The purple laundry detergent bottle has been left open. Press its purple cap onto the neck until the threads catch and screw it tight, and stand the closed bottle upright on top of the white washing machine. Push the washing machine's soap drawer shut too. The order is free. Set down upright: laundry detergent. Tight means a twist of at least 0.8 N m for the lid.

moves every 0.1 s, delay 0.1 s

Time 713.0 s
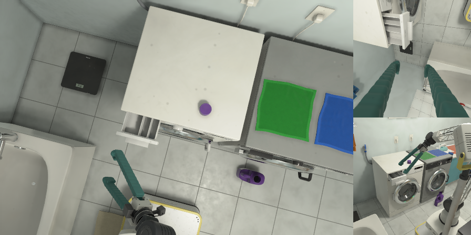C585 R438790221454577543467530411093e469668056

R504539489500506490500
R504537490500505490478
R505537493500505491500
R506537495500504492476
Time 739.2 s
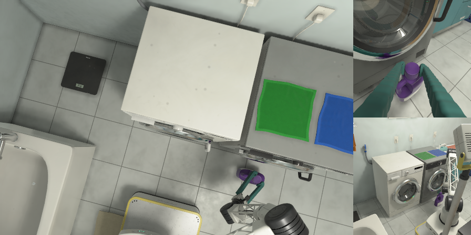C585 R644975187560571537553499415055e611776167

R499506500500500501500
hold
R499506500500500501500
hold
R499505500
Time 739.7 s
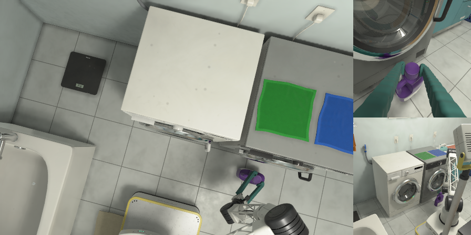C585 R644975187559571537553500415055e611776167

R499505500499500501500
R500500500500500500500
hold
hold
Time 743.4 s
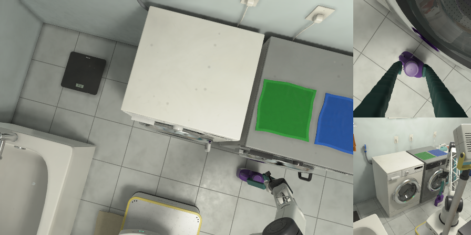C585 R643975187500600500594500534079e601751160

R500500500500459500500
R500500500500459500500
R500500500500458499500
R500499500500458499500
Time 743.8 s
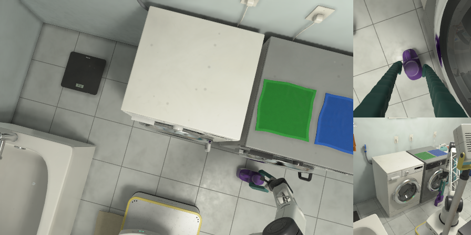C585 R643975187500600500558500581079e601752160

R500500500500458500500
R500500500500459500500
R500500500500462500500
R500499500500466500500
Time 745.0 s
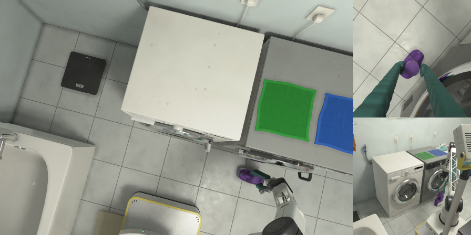C585 R643976187500600500469500595061e601751160

R500500500500500500460
R500499500500500500490
R500499500500500500490
R500500500500500500490
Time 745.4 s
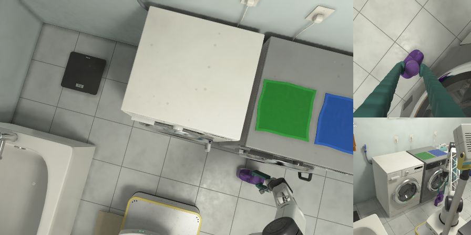C585 R643975187500600500468500595056e601751160

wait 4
R500501500
R500504500
R500506500
hold
R500507500
hold
R500508500500506500500
R500508500500518500500
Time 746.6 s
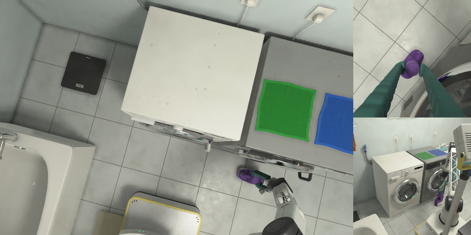C585 R643976187500600500469500595056e601752160

R500508500500526500500
R500507501500529500500
R500507501500530500500
R500508501500530500500
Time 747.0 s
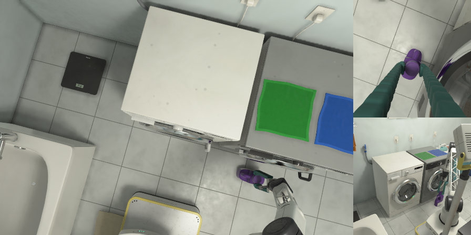C585 R643976186500600500505500600056e601752160

R499508500500530500500
R499507500500529500500
R500507501500529500500
R500507501500530500500
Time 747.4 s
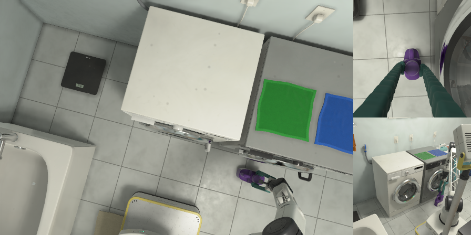C585 R643976186500600500546500589056e601752160

R500508501500530500500
R500508501501530500500
R500507501501530499500
R500507501500530499500
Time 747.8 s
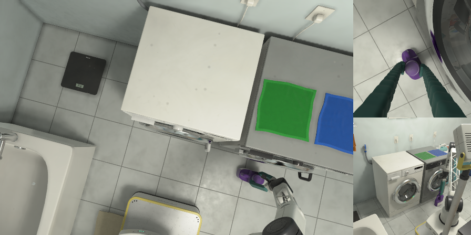C585 R643976186499600500579501562056e601752160

R500507501500529500500
R500507501501529500500
R500508500501530499500
R500507500500530499500
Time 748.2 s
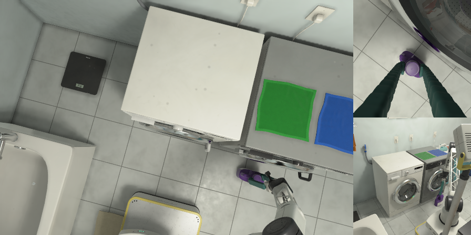C585 R643976187500600500597500524056e601752160

R501507501500530500500
R501508501500530500500
R501508501500530500500
R500507500500529499500
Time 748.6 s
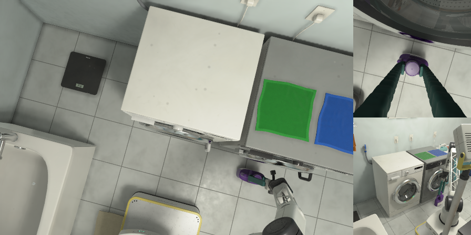C585 R643976187500600500598500482056e601752160

R500507500500529500500
R501507500500530500500
R501508501500530500500
R501508501500530500500
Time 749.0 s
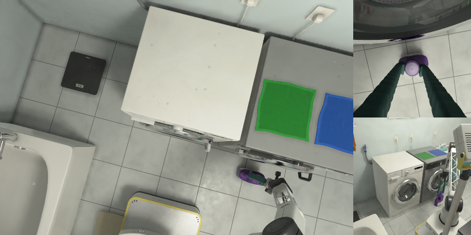C585 R643976187500600500582500443056e601752160

R501508500500530500500
R501508500500530500500
R501508500500529500500
R501508500500529500500
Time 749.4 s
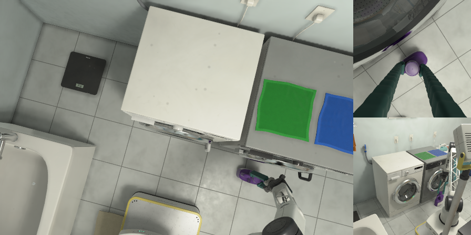C585 R643976187500600500551500414056e601752160

R501508500500530500500
R501508500500530500500
R501508500500530500500
R501508500500530500500
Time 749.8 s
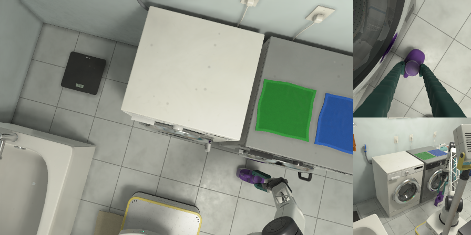C585 R643976187500600500511500401056e601752160

R502508500501530500500
R502508500501529500500
R502508500501529500500
R501509500500530500500
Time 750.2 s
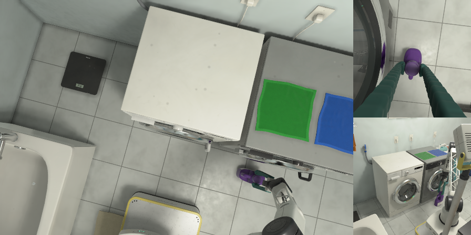C585 R643976187500600500470500405056e601752160

R501509500500530500500
R501508499500530500500
R502508499501530500500
R502508499501529500500
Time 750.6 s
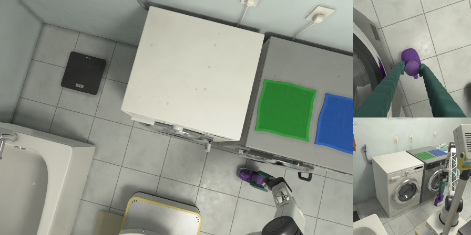C585 R643976187500600500433500426056e601752161

R501509499500529500500
R500509499500530501500
R498509499500527501500
R498508499501517500500
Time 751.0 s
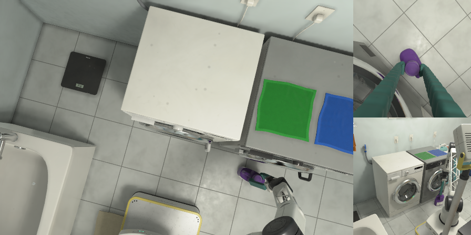C585 R644976187500600500408500460056e601752161

hold
R499508499
hold
hold
R498504500
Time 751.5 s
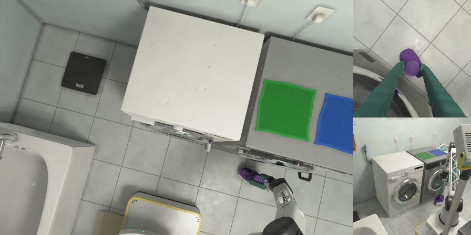C585 R644976187500600500405500469056e602752160

R498498500
R498495498500497500500
R498495495500492500500
R498495491499481500500
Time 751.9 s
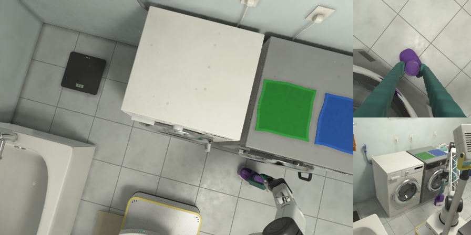C585 R643976186500600501406500466056e601752160

R497495489499469500500
R498495490499461500500
R499495494500459499500
R500495497500463499500
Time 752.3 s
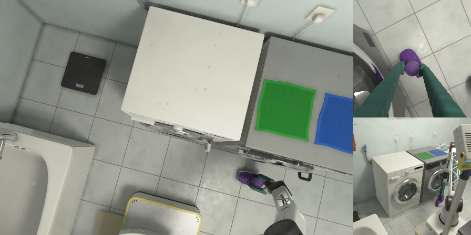C585 R642976182500600500432499427056e602751158

R500495498500472500500
R500497498499483501500
R500500500499492500500
R500502501500498499528
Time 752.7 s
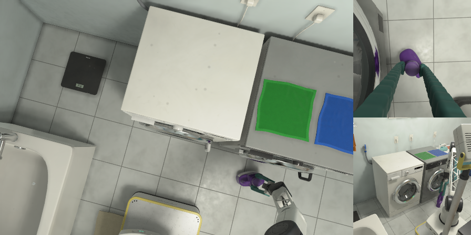C585 R642976181500600500461500408056e602751157

hold
hold
hold
hold
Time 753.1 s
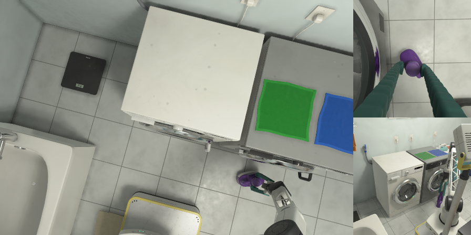C585 R642977182500600500462500408070e602751158

hold
hold
hold
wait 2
R500500500500495500500
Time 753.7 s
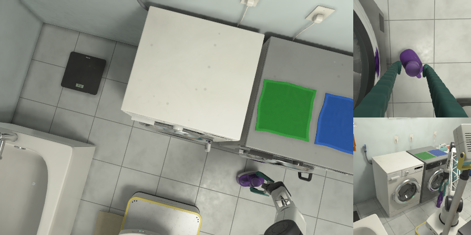C585 R642977182500600500462500408084e602751158

R501500499501489500500
R501500499502481498500
R501499500502475495500
R500499501502473492500
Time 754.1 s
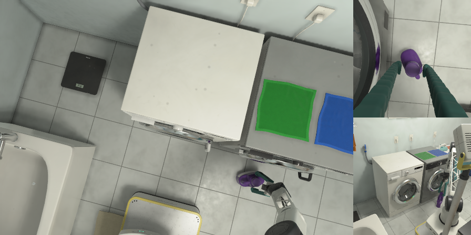C585 R643977181501600501476502403084e602751157

R500498501502474491500
R500498500503474490500
R501499500503472487500
R501501500503473484500
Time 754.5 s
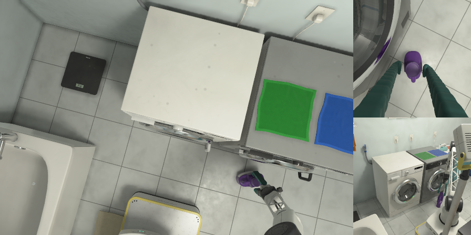C585 R643976182512599507516505401084e600748156

R501501500503478483500
R500501500503484484500
R500500501503490488500
R501500501502495492460
